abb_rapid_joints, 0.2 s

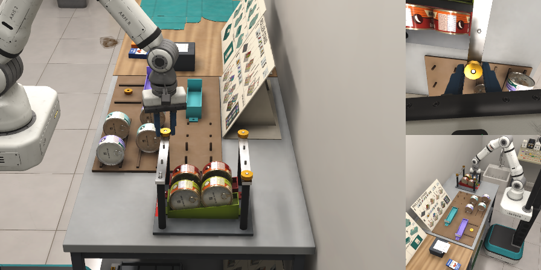R joints 10 25 116 0 39 -112, 518 -79 189, 0 0 -100, -98 -21 0, 29. Torso joints 610. Base. Camera 616 -1439 1044, 0 84 -54, 100 0 1
MoveAbsJ [9.9,24.9,116.2,0.1,38.9,-111.8], vmax, fine, tool0;
g_MoveTo 29.1;
Set_torso [609.9];
Set_base [0.0,0.0,0.0];

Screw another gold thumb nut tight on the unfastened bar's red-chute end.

MoveAbsJ [9.9,24.8,116.1,0.1,39.1,-85.4], vmax, fine, tool0;
g_MoveTo 23.1;
